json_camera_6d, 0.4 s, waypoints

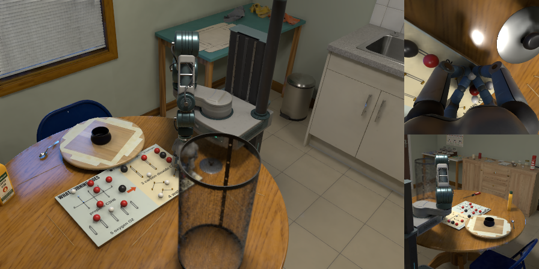R -77 145 1630, -4 80 60, 56 51 -65, 13, tips 0 -16 155, 16 0 156, 0 16 156, -16 0 156. Base. Camera 1135, 5 -80 -60
{"arm": {"position": [-0.077, 0.145, 1.630], "rotation": [0.824, -0.310, 0.473, 0.564, 0.514, -0.646], "gripper": 0.013, "thumb": [0.000, -0.016, 0.155], "index": [0.016, 0.000, 0.156], "middle": [0.000, 0.016, 0.156], "ring": [-0.016, 0.000, 0.156]}, "base": [0.000, 0.000, 0.000]}

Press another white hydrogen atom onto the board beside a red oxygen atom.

{"arm": {"position": [-0.078, 0.149, 1.631], "rotation": [0.824, -0.310, 0.474, 0.565, 0.517, -0.643], "gripper": 0.000, "thumb": [0.000, 0.019, 0.127], "index": [-0.033, 0.000, 0.106], "middle": [0.000, -0.033, 0.107], "ring": [0.033, 0.000, 0.107]}, "base": [0.000, 0.000, 0.000]}
